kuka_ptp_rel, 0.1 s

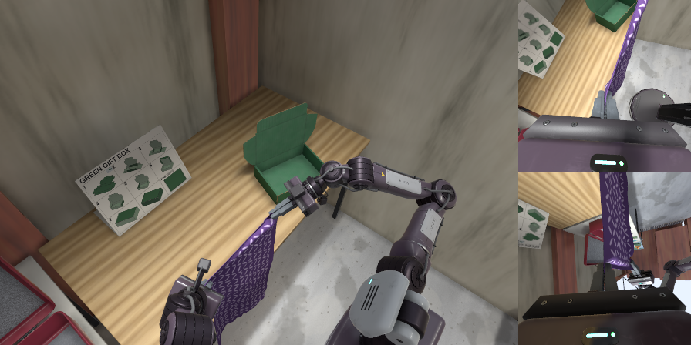R joints 129 88 -101 128 -41 34 -84, 443 -152 1225, 38 82 -42, -91 42 0, 2. L joints 114 59 -69 115 -83 28 83, 446 127 1225, 30 -52 -80, -95 -28 -17, 2. Torso joints 708. Base. Camera 144 302 2073, 40 -50 -77, -77 -63 1

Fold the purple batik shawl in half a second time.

R: PTP_REL {A1 -0.39, A2 0.35, A3 -0.34, A4 -0.07, A5 0.89, A6 0.24, A7 -0.35}
R: GRIP(0.5)
L: PTP_REL {A1 5.20, A2 -1.86, A3 -5.83, A4 -0.87, A5 0.24, A6 1.30, A7 -1.46}
L: GRIP(2.1)
